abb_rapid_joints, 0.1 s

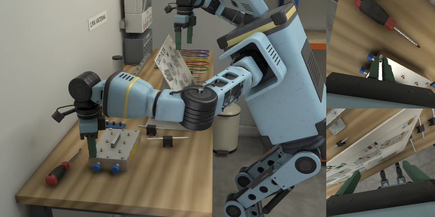R joints 143 4 -79 92 -64 101 -87, 379 52 1134, 0 0 -100, 0 -100 0, 110. L joints 80 84 -43 76 -96 98 -156, 419 660 937, 0 0 -100, 55 -83 0, 9. Torso joints 390. Base. Camera -149 1353 1468, 40 -82 -41, -90 -43 -1
T_ROB_R: MoveAbsJ [143.4,4.3,-78.5,91.9,-63.9,101.4,-87.2], vmax, fine, tool0;
T_ROB_R: g_MoveTo 110.0;
T_ROB_L: MoveAbsJ [80.4,84.0,-43.1,76.5,-95.6,98.4,-155.9], vmax, fine, tool0;
T_ROB_L: g_MoveTo 9.2;
Set_torso [389.6];
Set_base [0.0,0.0,0.0];

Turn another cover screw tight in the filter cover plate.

T_ROB_R: MoveAbsJ [143.5,4.3,-78.5,91.9,-63.8,101.4,-87.1], vmax, fine, tool0;
T_ROB_L: MoveAbsJ [88.6,84.8,-52.3,76.5,-94.2,97.5,-148.8], vmax, fine, tool0;
T_ROB_L: g_MoveTo 24.2;
Set_base [0.0,0.1,0.0];
